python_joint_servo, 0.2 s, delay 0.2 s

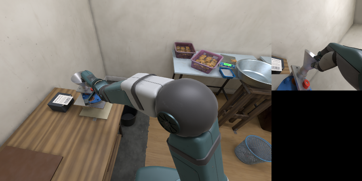R joints -53 21 109 -30 4, 455 551 287, 38 57 -73, 48 55 68, 0, tips 17 38 124, 24 49 125, 5 53 125. Torso joints 536. Base. Camera 19 188 729, 68 12 -72, 18 -98 0
arm.servo_j([-0.924, 0.373, 1.900, -0.529, 0.063])
arm.gripper.move(0.000)
arm.move_thumb(0.017, 0.038, 0.124)
arm.move_index(0.024, 0.049, 0.125)
arm.move_middle(0.005, 0.053, 0.125)
torso.move(0.536)
base.move(0.000, 0.000, 0.000)

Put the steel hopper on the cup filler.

arm.servo_j([-0.923, 0.398, 1.914, -0.570, 0.063])
arm.move_thumb(0.021, 0.062, 0.114)
arm.move_index(0.019, 0.034, 0.118)
arm.move_middle(0.005, 0.045, 0.122)
